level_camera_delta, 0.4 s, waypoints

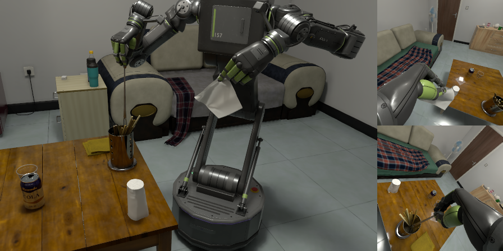R -229 314 1198, -8 99 -11, -53 -14 -83, 0, tips 15 39 123, 24 52 125, 6 54 125, -10 43 56, -22 42 51. L 108 253 848, -55 76 34, 54 1 84, 0, tips 16 -39 125, 18 -52 126, 6 -45 63, -10 -43 56, -22 -42 51. Camera 1323, 2 43 90, 100 -5 0

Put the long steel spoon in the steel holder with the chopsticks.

R500601500500500500500t500505499i499496498m500496498r500500500l501500501 L500601501500500500501t500487496i501511496m500500500r500500500l501501500
